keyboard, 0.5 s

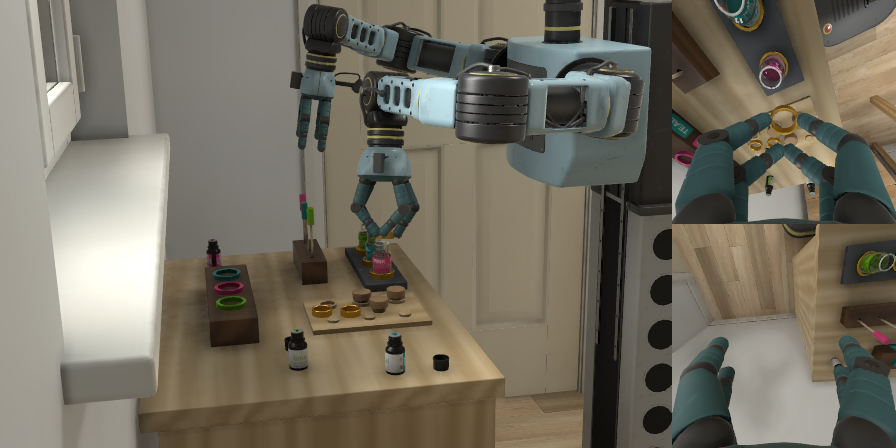R -59 320 1818, -17 99 -1, 7 0 -100, 112, tips 19 -66 131, 19 66 131, -19 66 131, -19 -66 131. L 63 412 1464, -6 98 -21, 96 0 -28, 25, tips 18 21 130, 19 -21 130, -19 -6 127, -19 6 127. Base. Camera 522, -1 26 96, 100 3 0

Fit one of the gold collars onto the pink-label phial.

L> a3 r6 w21 k1 e2 x15 thumb 0 6 3 index 0 -9 4 middle 0 -8 5 ring 0 8 5
